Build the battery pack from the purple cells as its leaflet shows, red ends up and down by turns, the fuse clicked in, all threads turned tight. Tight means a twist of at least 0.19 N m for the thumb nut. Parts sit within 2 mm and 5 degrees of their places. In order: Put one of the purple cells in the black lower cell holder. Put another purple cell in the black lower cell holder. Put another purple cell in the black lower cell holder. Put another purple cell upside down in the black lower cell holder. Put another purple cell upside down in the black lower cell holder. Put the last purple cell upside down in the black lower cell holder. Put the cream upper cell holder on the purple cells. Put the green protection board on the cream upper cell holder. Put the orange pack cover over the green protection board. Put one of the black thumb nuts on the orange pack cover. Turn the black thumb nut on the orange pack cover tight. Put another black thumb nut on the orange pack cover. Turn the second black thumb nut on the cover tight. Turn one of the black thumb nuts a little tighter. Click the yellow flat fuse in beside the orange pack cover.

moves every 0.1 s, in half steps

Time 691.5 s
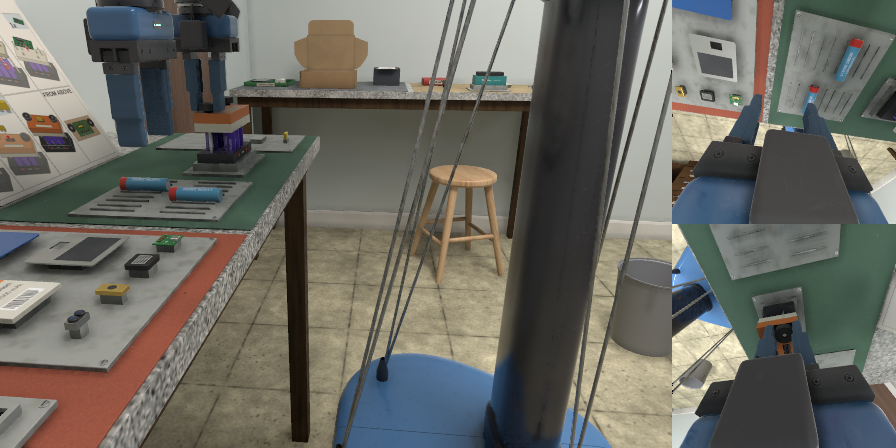C520 R451525447500600500401500510024e520461488 L448526391500600500509500600058e528466395

R500498500500548500500
R500498500500596500500
R500498500500612500500
R498498500500612500500
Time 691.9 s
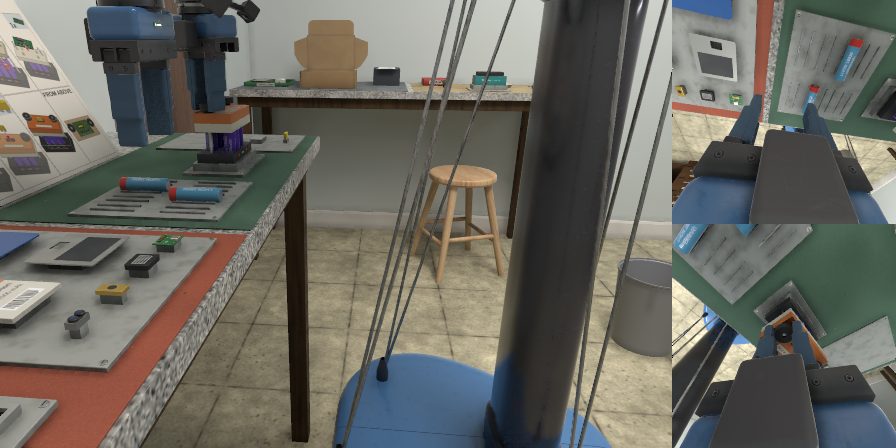C520 R451525447500600500421500562024e520461487 L448526391500600500509500600058e528466395

R498498500500612500500
R500498500500614500500
R500500500500614502500
R500500502500614502500
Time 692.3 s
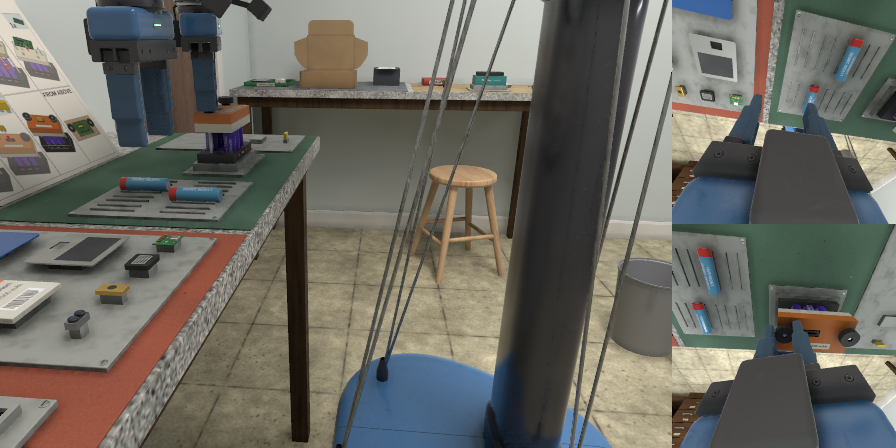C520 R451525447500600500484500599025e520461487 L448526390500600500509500600058e528466395

R502500502500614500500
R502500500500612500500
R502500500500614500500
R500500500500614500500
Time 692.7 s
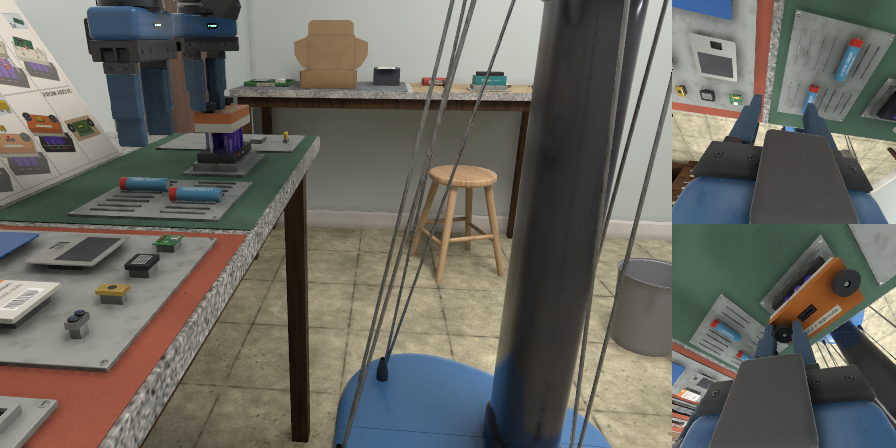C520 R451525447499600501564500576024e520461487 L448526391500600500509500600058e528466395

R500500500498612500500
R500500500498612502500
R500500500500614500500
R500500498500614500500
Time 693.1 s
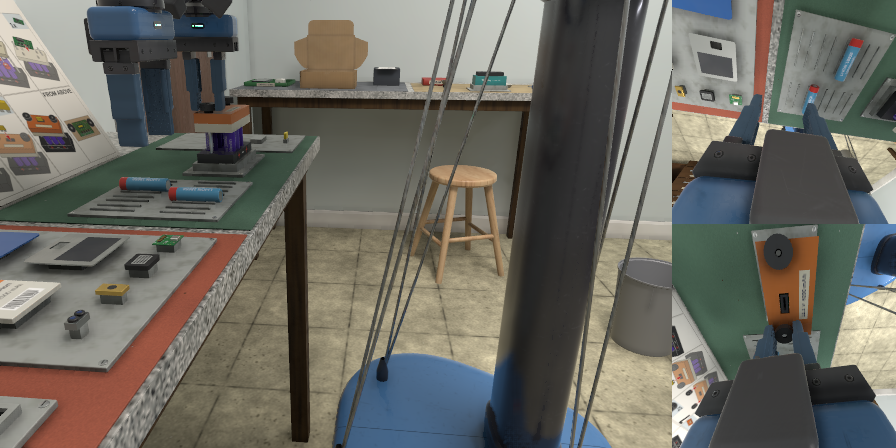C520 R451525447500600501600500491025e520461487 L448526391500600500509500600058e528466395

R498498500500614502500
R500498500500606502500
R500500500500566500500
R498500500500522500500
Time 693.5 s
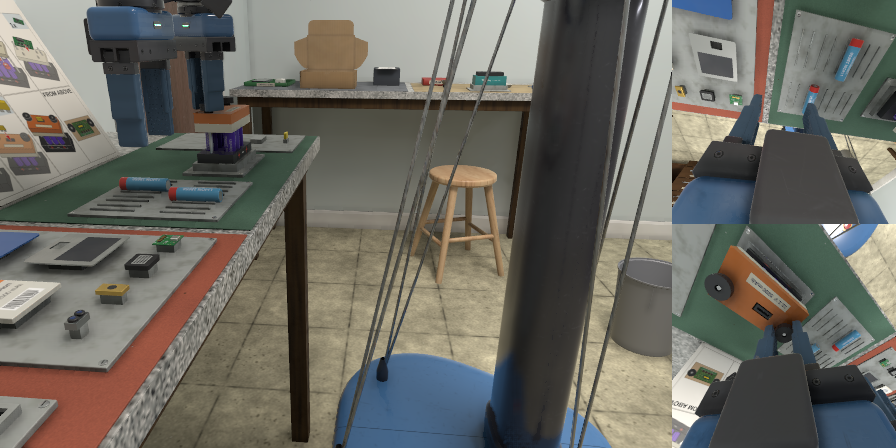C520 R451525447500600500570500429024e520461487 L448526390500600500509500600058e528466395

hold
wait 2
R500500502500502500510
R500500502500502500508
hold
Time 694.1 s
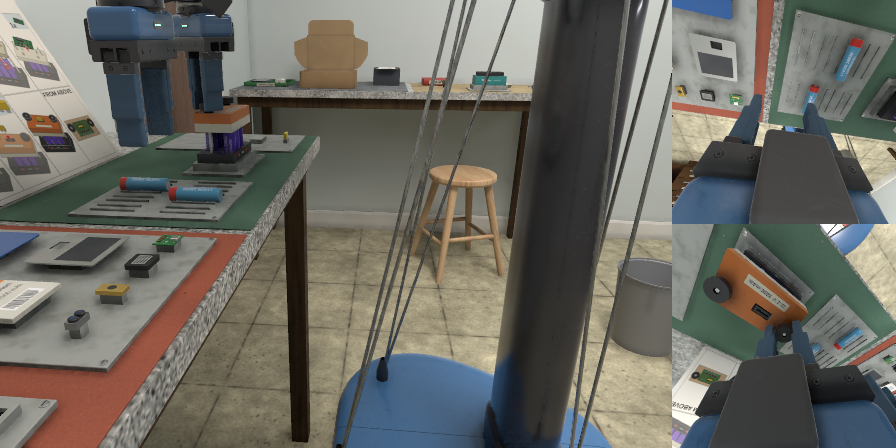C520 R451525447500600500569500428024e520461487 L448526390500600500509500600058e528466395

hold
hold
hold
hold
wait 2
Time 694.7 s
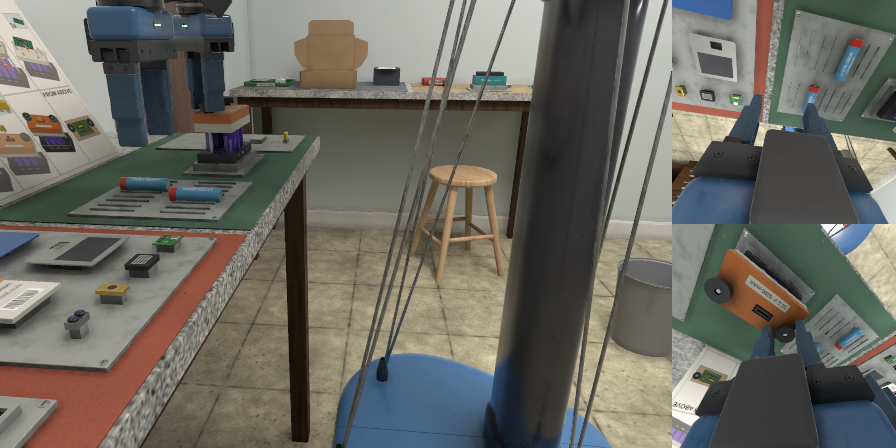C520 R451525447500600500569500427032e520461487 L448526391500600500509500600058e528466395

hold
R502500500
hold
hold
hold
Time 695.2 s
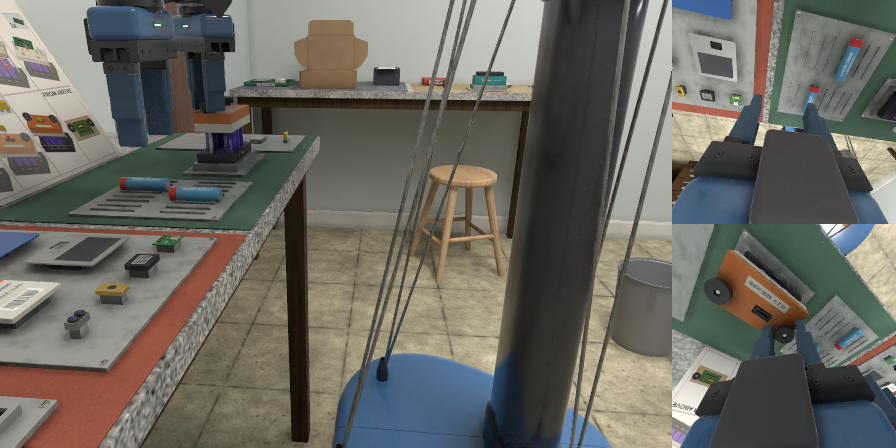C520 R451525447500600500569500427032e520461487 L448526391500600500509500600058e528466395

R500498498500452500500
R500496500500404500500
R500492500500388500500
R500488500500386500503
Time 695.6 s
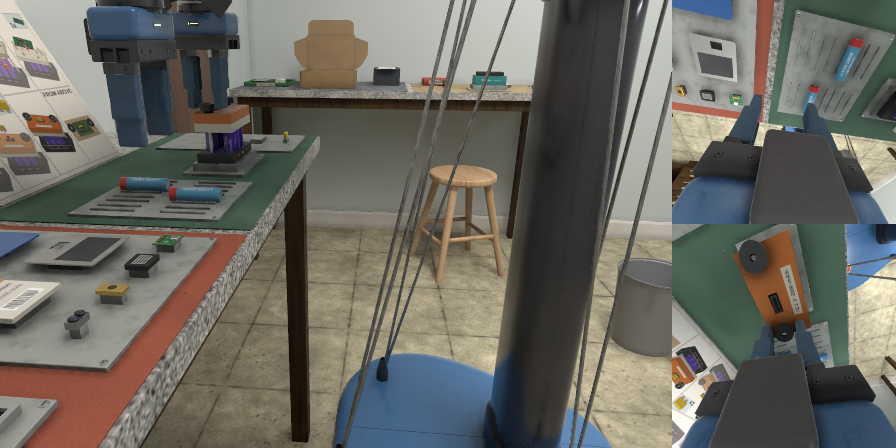C520 R451524447500600500599500487032e520461487 L448526391500600500509500600058e528466395

R500484502500386500500
R500482504500386500500
R502484512500386500500
R504488520502386500500
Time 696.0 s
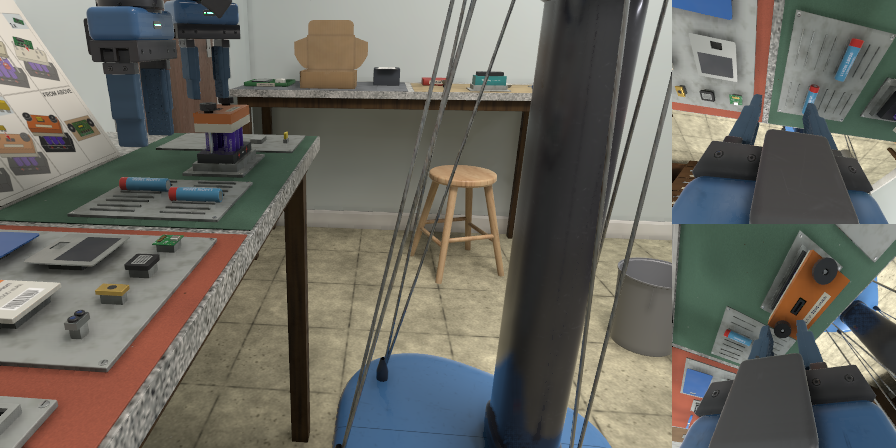C520 R451520449499600500574501568035e521462488 L448526390500600500509500600058e528466395

R503492526502386500500
R503498532500386498500
R503500534500388498500
R503500534502388500500
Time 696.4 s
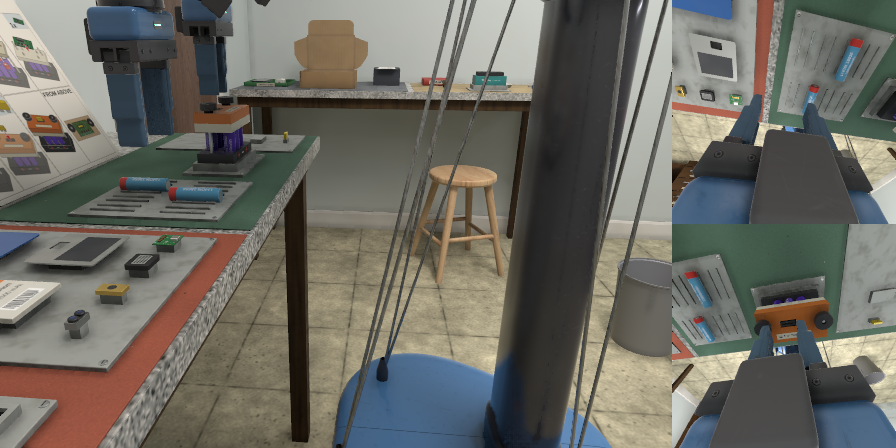C520 R452520456500600500496500600035e523463491 L448526391500600500509500600058e528466395

R505500532502386500500
R503500532500386500500
R503500532500386500500
R503500534502386500500
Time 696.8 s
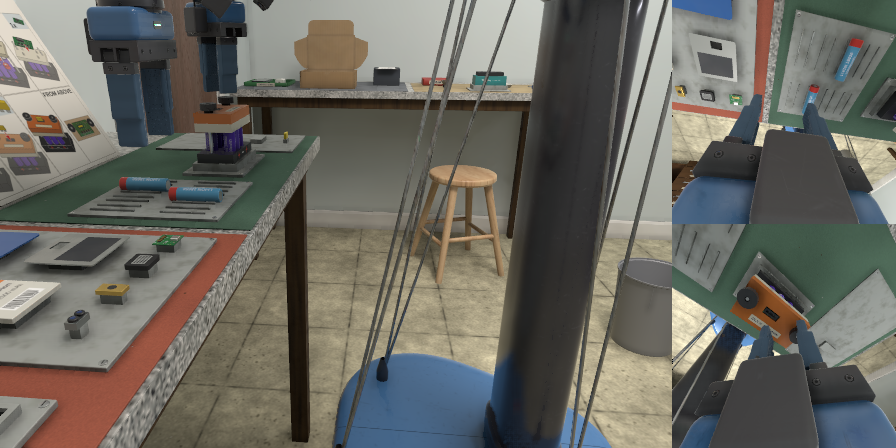C520 R453520462499600500428500569035e526464494 L448526391500600500509500600058e528466395

R503500530502386500500
R503504526502386500500
R504508520500386500500
R502512512500386500500
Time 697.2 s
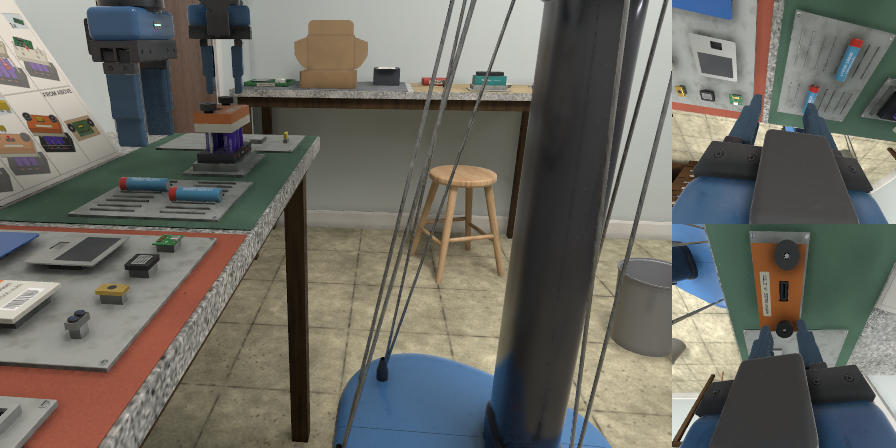C520 R454521468500600500402499479035e529465496 L448526391500600500509500600058e528466395

R500514506502386500500
R500512502502388500500
R500512500500386500500
R500512500500386500500
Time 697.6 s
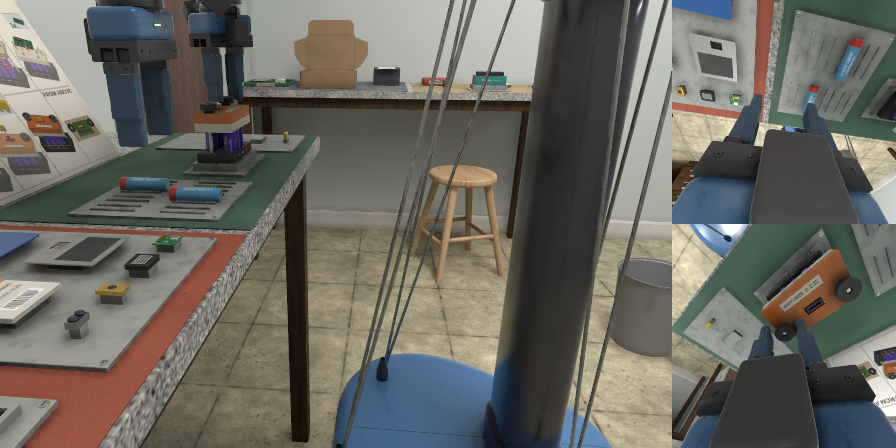C520 R454524469500600500454500411035e529465496 L448526391500600500509500600058e528466395

R500508500500388500500
R500504500500396500500
R500500500500434500500
hold
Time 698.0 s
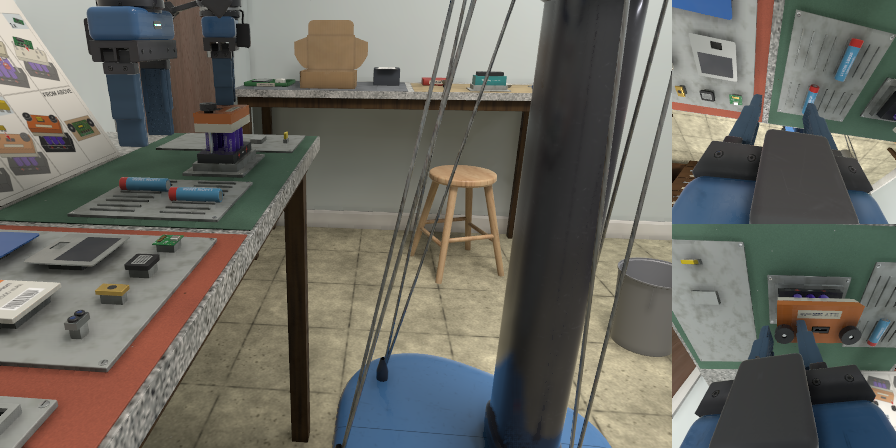C520 R454525469500600500512500401035e529465496 L448526391500600500509500600058e528466395

R500500500500496500500
hold
hold
R502498500500502500481
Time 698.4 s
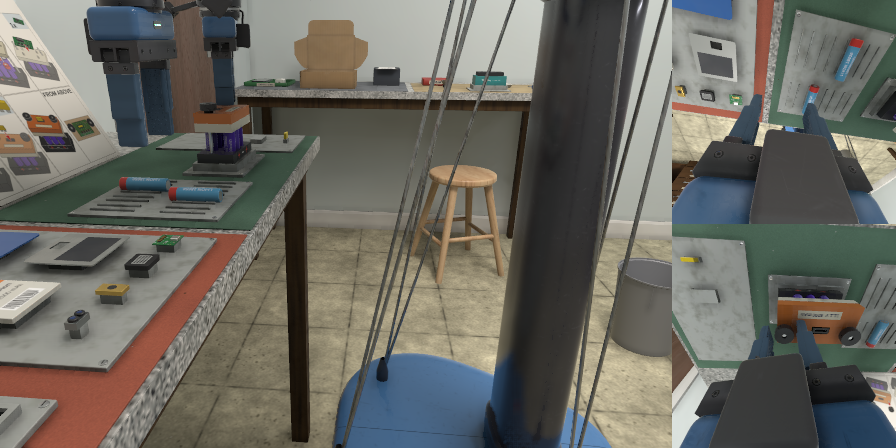C520 R454525469500600500514500401035e529465496 L448526391500600500509500600058e528466395

hold
R500500500
hold
hold
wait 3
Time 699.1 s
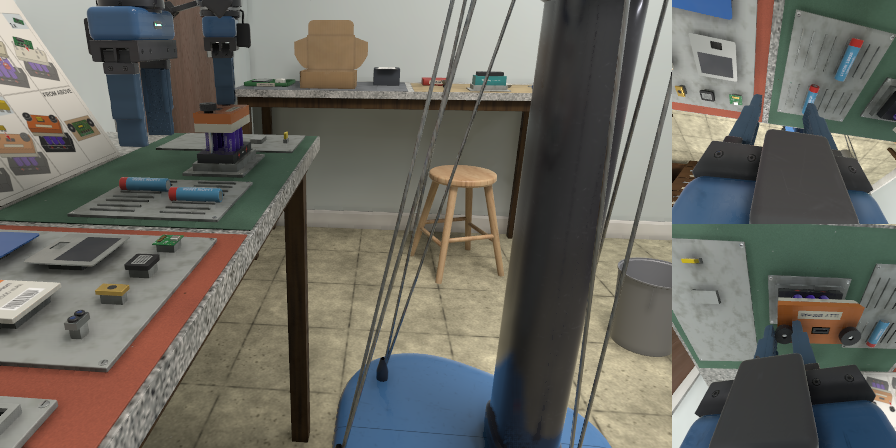C520 R454525469500600500513500401024e529465496 L448526391500600500509500600058e528466395

hold
R500500500500550500500
R500500500500600500500
R500500500500616500500
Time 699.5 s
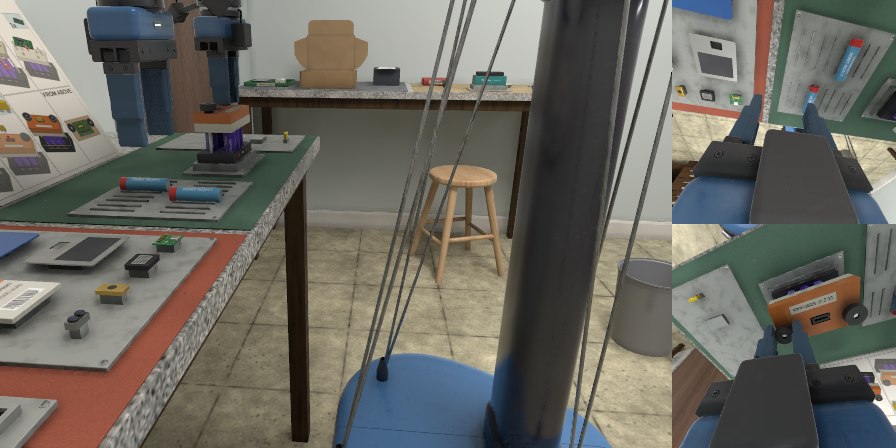C520 R454525468500600500465500406024e529465496 L448526390500600500509500600058e528466395

R500500500500616500500
R500500500500616500500
R500500500500618500500
R500500500500620500500
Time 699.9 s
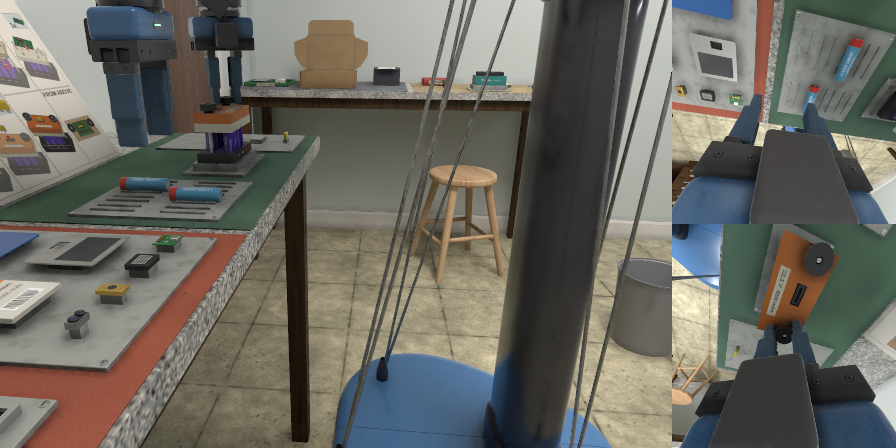C520 R454525468500600500405500468024e529465496 L448526390500600500509500600058e528466395

R500500500500620500500
R502500500500618500500
R502500502500618500500
R502500502500618500500
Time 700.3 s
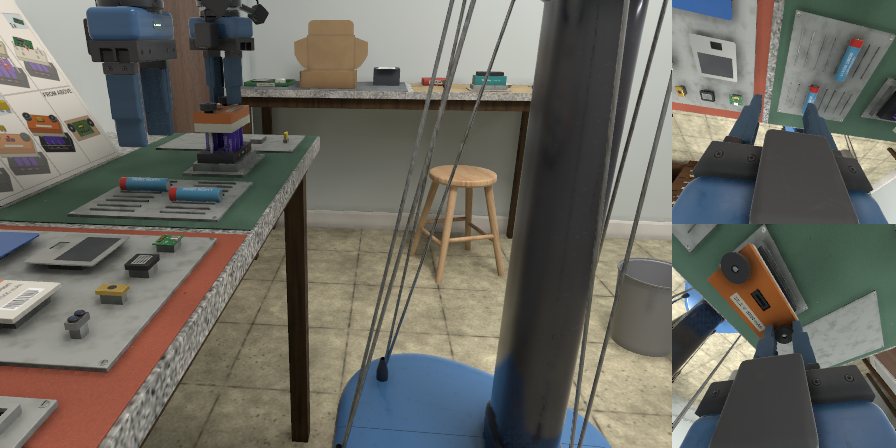C520 R453525469500600500416500554024e529465496 L448526391500600500509500600058e528466395

R502500500500618500500
R502500498500618500500
R500500498500618500500
R500500500500620500500
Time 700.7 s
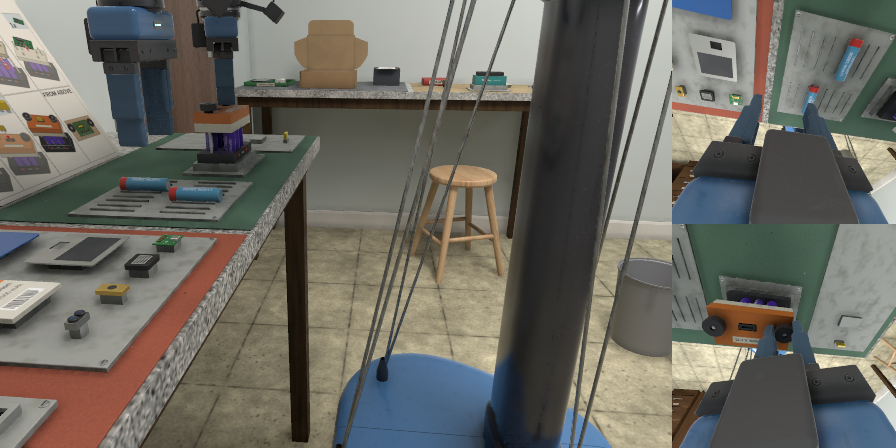C520 R454525469500600500489500599024e529465496 L448526391500600500509500600058e528466395

R500500500498620500500
R502500500498618500500
R500500500500618500500
R500500500500620500500
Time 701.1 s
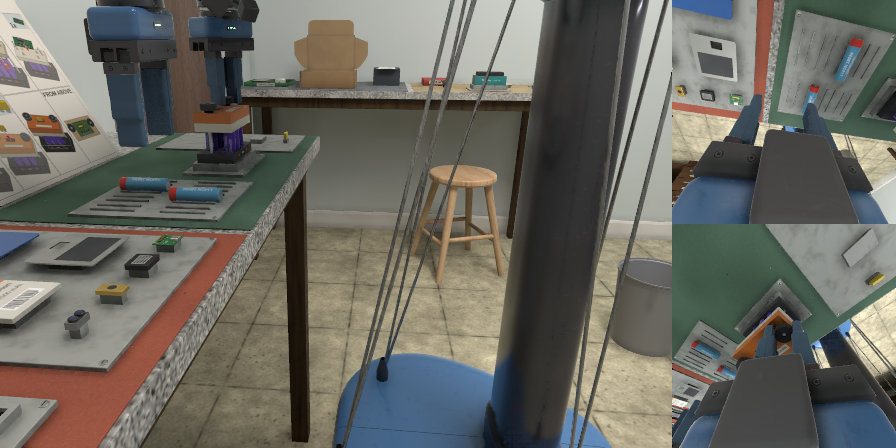C520 R454525468500600500563500578023e529465496 L448526390500600500509500600058e528466395

R500500500500620500500
R500500500500618500500
R500500500500618500500
R502498500500620500500
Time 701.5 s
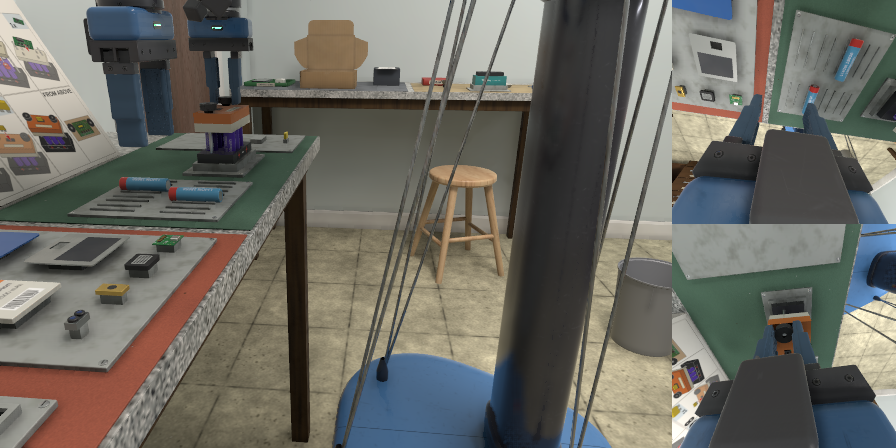C520 R453525468500600500599500488024e529465496 L448526391500600500509500600058e528466395

R502498502500620500500
R502500500500618500500
R502500500500610500500
R502500500500568500500
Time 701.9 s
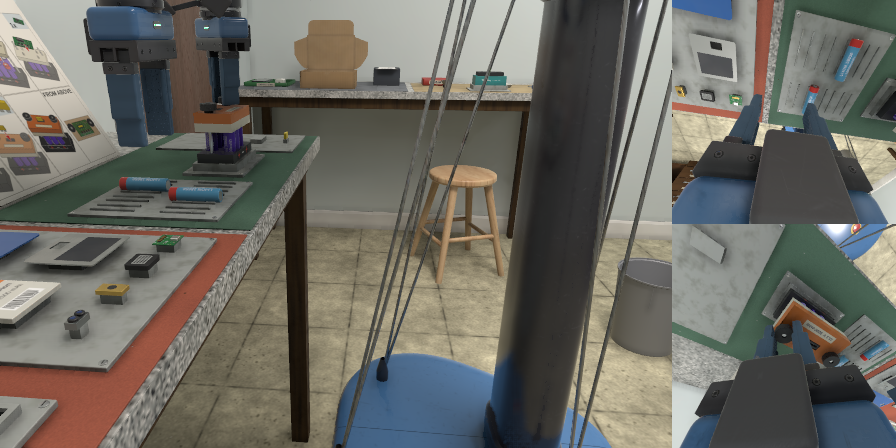C520 R453525468499600500559500419024e529465496 L448526391500600500509500600058e528466395

R502500500500524500500
hold
hold
R502500500500502498510
R502500500500502498508
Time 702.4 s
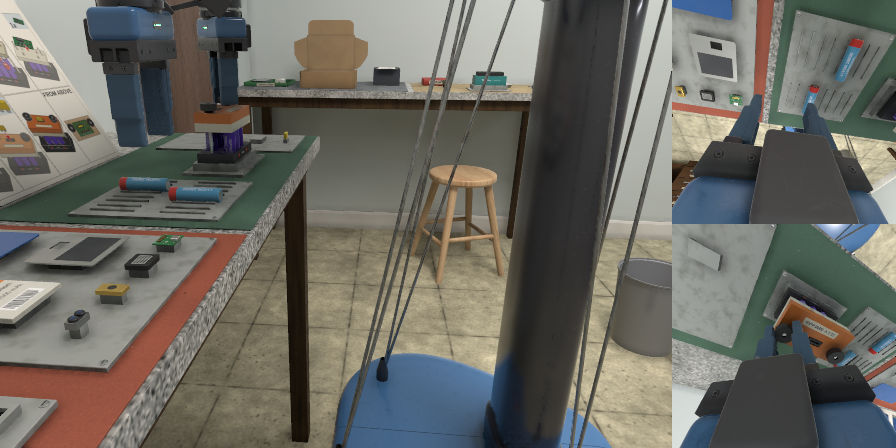C520 R453525468500600500555500416024e529465496 L448526391500600500509500600058e528466395

hold
R502500500500500500500
hold
R500498500
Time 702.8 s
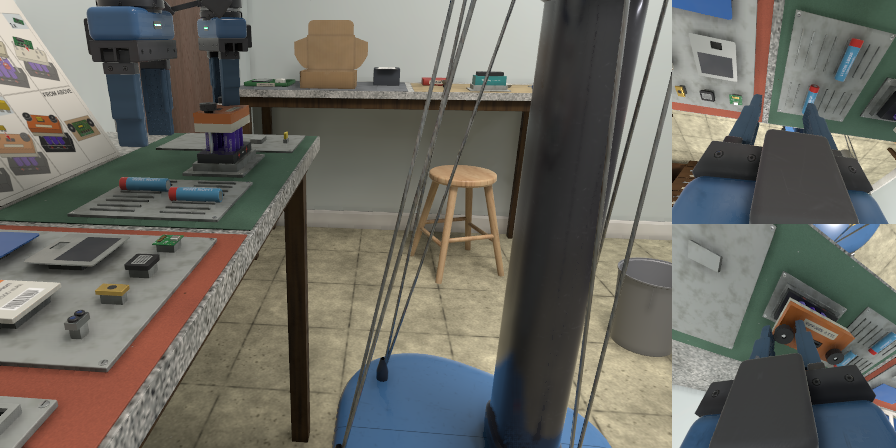C520 R454525468500600500555500416032e529465496 L448526391500600500509500600058e528466395

hold
hold
R500494500
R500488500500492500500
R500480500500456500500
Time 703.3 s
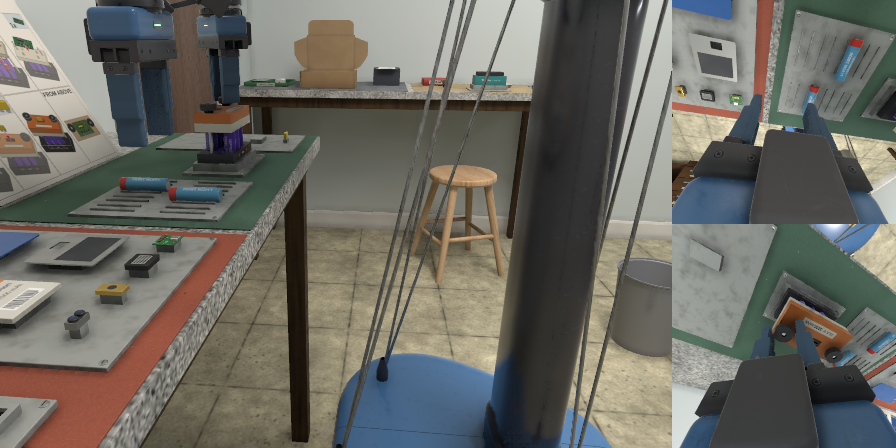C520 R454524469500600500556500417032e529465496 L448526391500600500509500600058e528466395

R502472502500416500500
R508468512500398500500
R515468526500396500500
R523480539500394500500
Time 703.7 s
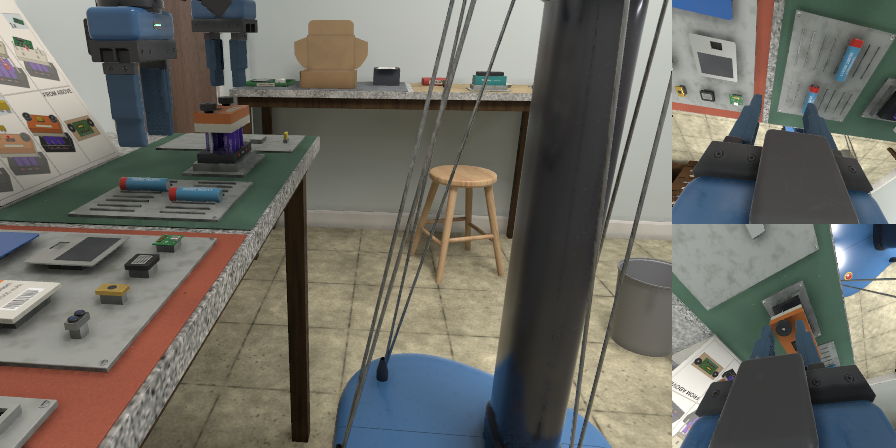C520 R455518470499600500594500465032e531465498 L448526390500600500509500600058e528466395

R529494545500394500490
R531504547500396500500
R529508547502394500487
R527514547502394500500
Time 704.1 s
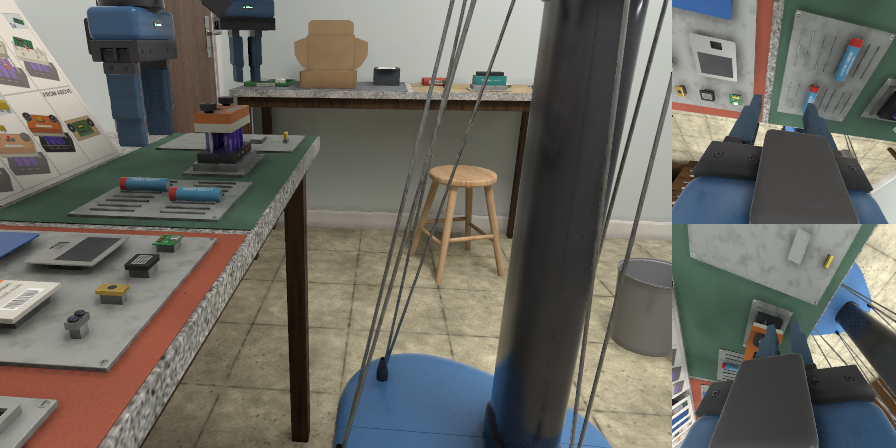C520 R462518481499600500585501553019e539466501 L448526391500600500509500600058e528466395

R525518545500396498500
R525526543500394498500
R525530541500394500500
R523534539502394502500
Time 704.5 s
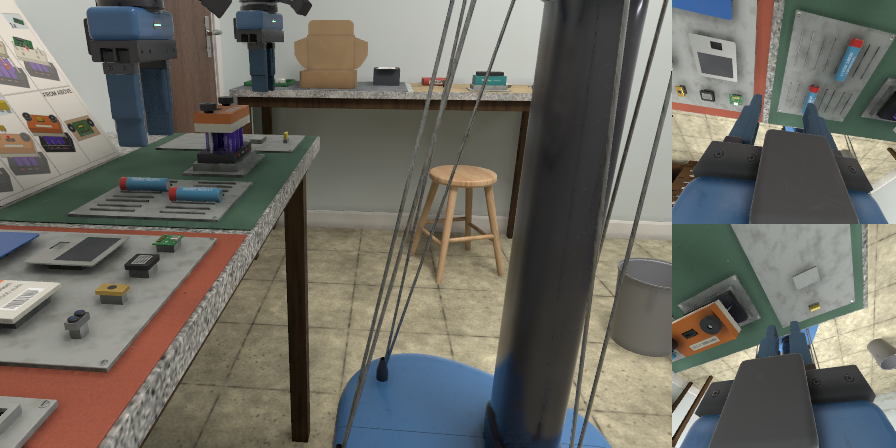C520 R467523491501600499521501598019e546467503 L448526391500600500509500600058e528466395

R523536537502394502500
R521538534500394500500
R521538532500394500500
R519536532502394500500
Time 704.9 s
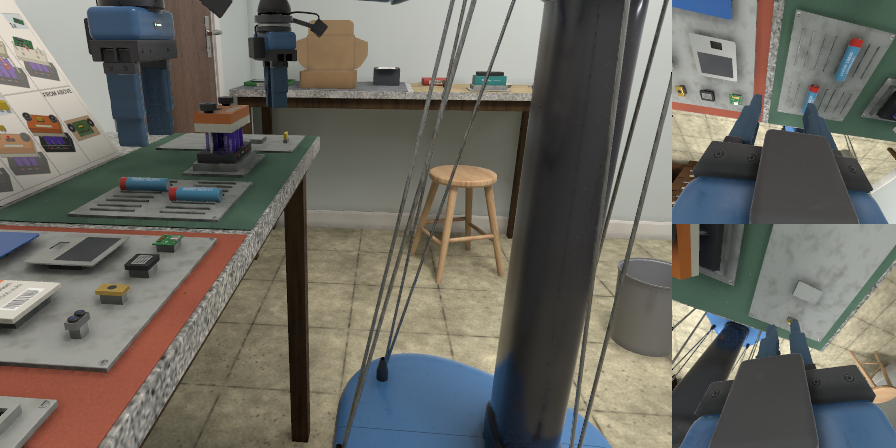C520 R472531499500600499443501582019e552466503 L448526391500600500509500600058e528466395

R517536528502396500500
R512534518500396500500
R506530510500400500500
R502520504500438502500
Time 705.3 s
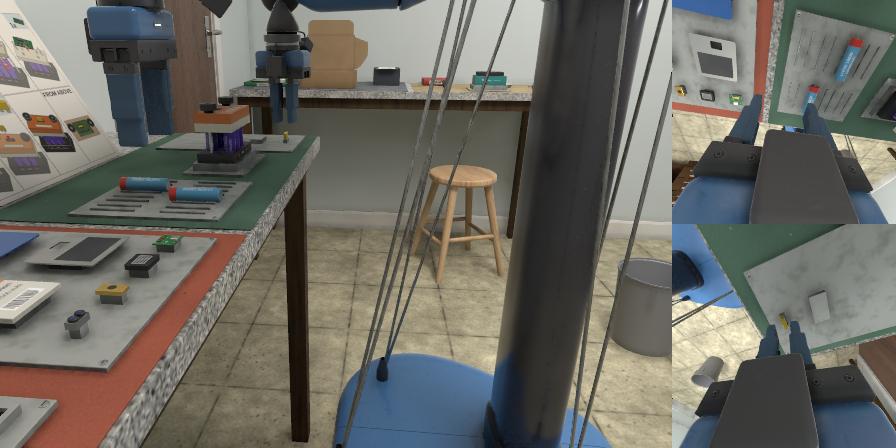C520 R475539503501600500402501518019e553466503 L448526391500600500509500600058e528466395

R500512500
hold
hold
R500500500
